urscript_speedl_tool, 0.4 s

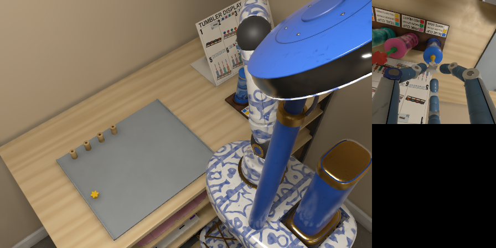R 220 968 1089, 0 100 1, -93 0 -37, 28, tips 0 -24 146, 18 11 145, -19 11 145. Base. Camera 2084, -1 79 62, 100 2 0

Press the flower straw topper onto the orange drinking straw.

speedl(in_tool([0.044, 0.128, -0.021, 0.00, 0.01, -0.08]), a=5)
rq_move(191)
set_thumb([0.000, -0.005, 0.001])
set_index([0.007, 0.003, 0.001])
set_middle([-0.007, 0.002, 0.003])
set_base([0.000, 0.000, 0.000])
